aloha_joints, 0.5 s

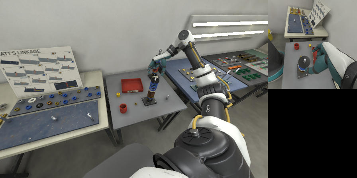R joints 38 69 91 109 -102 -19, 422 -434 284, -26 27 -93, 74 68 -1, 48, tips 15 4 125, 15 90 125, 6 44 74, -10 40 66, -21 39 59. Torso joints 278. Base. Head -32 43. Camera 105 -50 636, 56 -39 -74, -53 -85 4
[0.655, 1.206, 1.583, 1.895, -1.773, -0.329, 0.50, 0.015, 0.004, 0.125, 0.015, 0.090, 0.125, 0.006, 0.044, 0.074, -0.010, 0.040, 0.066, -0.021, 0.039, 0.059, 0.278, 0.000, 0.000, 0.000, -0.560, 0.749]

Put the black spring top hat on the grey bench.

[0.445, 1.307, 1.622, 2.036, -1.628, -0.436, 0.50, 0.015, 0.004, 0.125, 0.015, 0.090, 0.125, 0.006, 0.044, 0.074, -0.010, 0.040, 0.067, -0.021, 0.039, 0.059, 0.278, 0.000, 0.000, 0.000, -0.558, 0.749]
